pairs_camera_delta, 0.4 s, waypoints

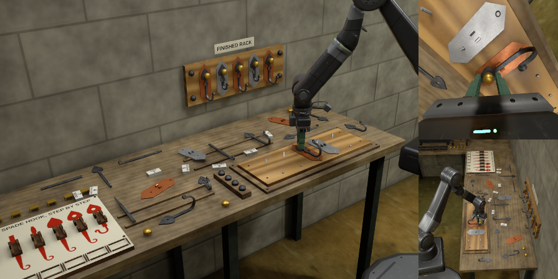R 339 15 1609, 5 90 43, -6 43 -90, 33. Base. Camera 1572, -5 -90 -43

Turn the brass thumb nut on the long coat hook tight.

position x=+0 y=+0 z=+0 rotation rx=-2.6 ry=-50.2 rz=-24.1 | base forward=+0 left=+0 turn_left=+0.0
